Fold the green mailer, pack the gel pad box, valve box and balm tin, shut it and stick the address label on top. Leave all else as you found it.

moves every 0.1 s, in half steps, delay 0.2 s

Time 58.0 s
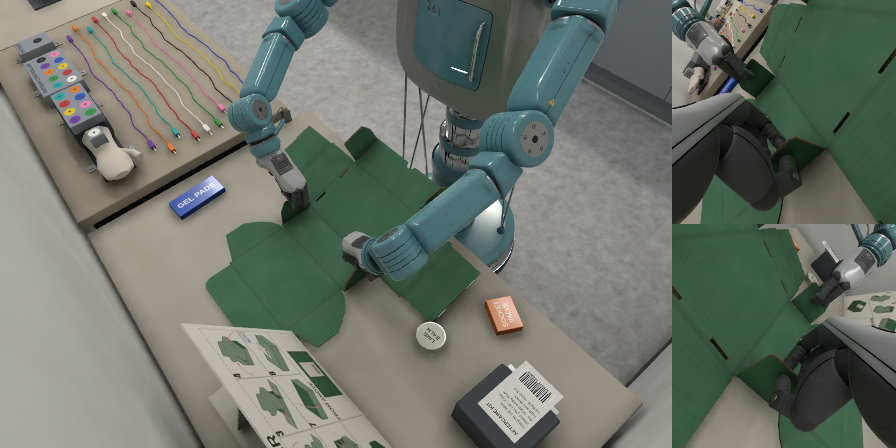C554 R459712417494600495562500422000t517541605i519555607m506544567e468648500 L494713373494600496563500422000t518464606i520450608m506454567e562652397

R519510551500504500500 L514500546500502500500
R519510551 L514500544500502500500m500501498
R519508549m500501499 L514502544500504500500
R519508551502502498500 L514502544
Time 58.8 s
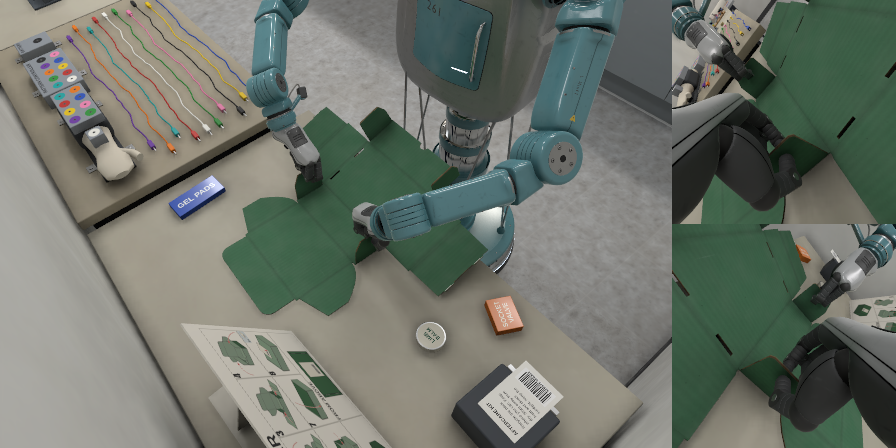C554 R466712436494600495560500420000t517540605i519555607m506545563e456651524 L500713391494600495560500420000t518463606i520450608m506455563e578665399

R506508515 L505502511
hold
hold
Rt503513492i502487492 Lt501486493i503514490
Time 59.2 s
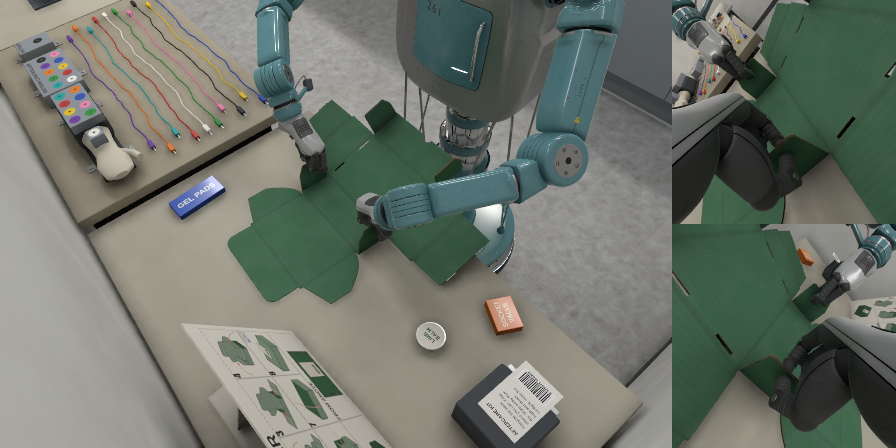C554 R468712442494600495559499419000t517540605i519555607m506545563e454651532 L501714396494600496558500419000t518463606i520450608m506455563e582668400

Rt501506497i501494497 Lt500494497i501506496
Rt500499500i500500501 L498500500t500501500i500499500
Ri500501500
Rt500498500i500502500 Lt500502500i500498500
Rt500498500i500503500 Lt500503500i500498500
Rt500495501i499505500m500500501 Lt500505500i499495500m500500501
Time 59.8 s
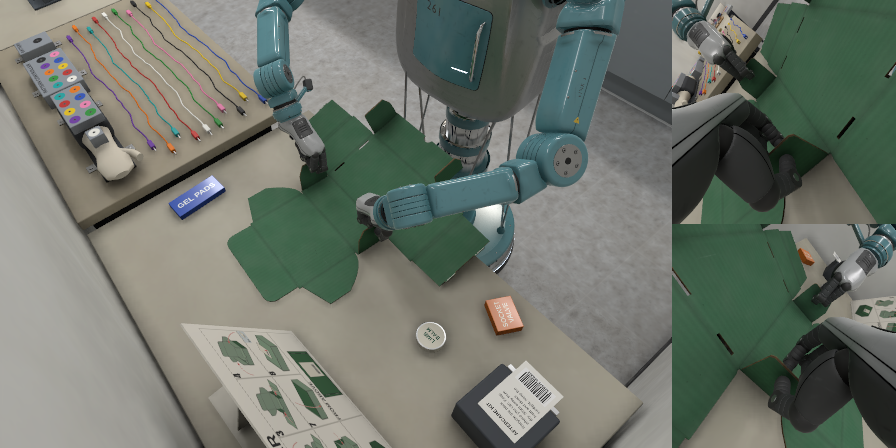C554 R468713442494600495559500419000t517539606i520555608m506545563e454651532 L501714396494600496558500419000t518464606i519449608m506455563e581668400

Rt500490500i499510500m500499505 Lt499509501i498487500m500501505
Rt500491501i498509500m500500506 Lt499508500i498486500m500500506
Rt500492501m500500504 Lm500500506
Rt500496500m500500507 Lt500501500m500500506
